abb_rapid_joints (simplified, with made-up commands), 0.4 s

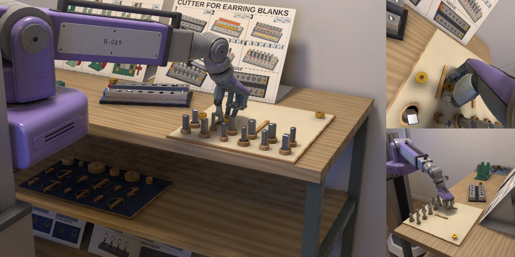R joints 23 78 53 5 -49 -11, 614 -210 25, -13 3 -99, 96 -25 -13, 20, tips 15 29 121, 24 64 123, 6 64 123, -8 31 76, -18 32 68. Torso joints 702. Base. Camera -864 -854 626, 83 42 -37, 45 -89 1
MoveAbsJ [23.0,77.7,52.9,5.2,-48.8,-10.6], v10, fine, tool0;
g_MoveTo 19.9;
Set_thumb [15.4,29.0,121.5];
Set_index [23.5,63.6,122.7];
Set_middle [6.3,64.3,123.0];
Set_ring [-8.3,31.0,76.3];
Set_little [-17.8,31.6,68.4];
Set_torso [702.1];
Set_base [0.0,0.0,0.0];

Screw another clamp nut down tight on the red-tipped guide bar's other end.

MoveAbsJ [23.0,77.8,52.7,5.2,-49.1,-10.5], v10, fine, tool0;
g_MoveTo 4.3;
Set_thumb [16.2,42.8,117.1];
Set_index [22.6,57.3,121.2];
Set_middle [5.6,56.1,119.4];
Set_ring [-8.3,29.8,71.2];
Set_little [-16.0,29.9,62.0];
